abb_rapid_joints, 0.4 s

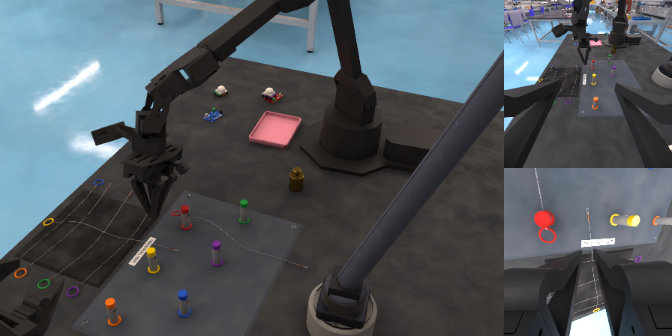R joints 47 19 99 19 48 37, 347 -90 59, 1 35 -94, 2 93 35, 14. L joints 17 4 120 79 70 56, 357 183 180, -9 -93 -34, -99 12 -6, 66. Camera -17 511 677, 23 -76 -61, -96 -30 0
T_ROB_R: MoveAbsJ [47.1,19.0,98.7,18.6,48.1,37.2], vmax, fine, tool0;
T_ROB_R: g_MoveTo 14.0;
T_ROB_L: MoveAbsJ [17.0,4.5,119.9,79.0,69.6,55.8], vmax, fine, tool0;
T_ROB_L: g_MoveTo 66.0;

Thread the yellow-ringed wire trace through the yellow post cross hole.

T_ROB_R: MoveAbsJ [49.8,24.4,93.1,12.7,51.7,44.4], vmax, fine, tool0;
T_ROB_R: g_MoveTo 14.3;
